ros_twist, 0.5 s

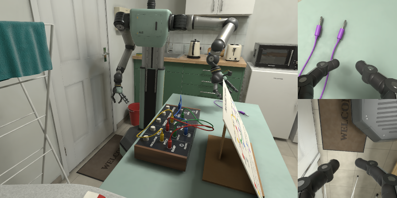R 87 -275 630, 12 -5 -99, 1 100 -5, 25, tips 0 -22 145, 23 102 129, 0 20 147, -23 102 129. L 470 569 903, 36 34 -87, 66 -75 -2, 26, tips 0 23 145, 23 -101 131, 0 -21 147, -23 -102 129. Base. Camera 1573 343 1281, -91 -19 -36, -21 98 1

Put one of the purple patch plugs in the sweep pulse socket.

right_twist: {linear: {x: -0.001, y: 0.000, z: 0.000}, angular: {x: 0.00, y: 0.00, z: 0.00}}
right_gripper: {position: 0.025}
right_thumb: {thumb_x: 0.000, thumb_y: 0.000, thumb_z: 0.000}
right_index: {index_x: 0.000, index_y: 0.000, index_z: 0.000}
right_middle: {middle_x: 0.000, middle_y: 0.000, middle_z: 0.000}
right_ring: {ring_x: 0.000, ring_y: 0.000, ring_z: 0.000}
left_twist: {linear: {x: -0.010, y: 0.063, z: -0.004}, angular: {x: 0.43, y: -0.61, z: -0.42}}
left_gripper: {position: 0.026}
left_thumb: {thumb_x: 0.000, thumb_y: 0.000, thumb_z: 0.000}
left_index: {index_x: 0.000, index_y: 0.000, index_z: 0.000}
left_middle: {middle_x: 0.000, middle_y: 0.000, middle_z: 0.000}
left_ring: {ring_x: 0.000, ring_y: 0.000, ring_z: 0.000}
cmd_vel: {linear: {x: 0.000, y: 0.000}, angular: {z: 0.000}}
